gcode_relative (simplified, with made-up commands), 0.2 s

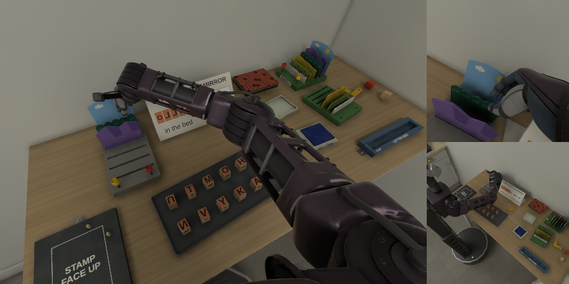R 643 67 112, 3 30 -95, 100 8 5, 12, tips 12 27 105, 20 52 106, 6 52 105, -8 34 55, -18 32 50. Base. Camera 122 -28 552, 57 -22 -79, -36 -93 0

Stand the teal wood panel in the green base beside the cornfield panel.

G91 G1 X-0.4 Y0.8 Z-5.8
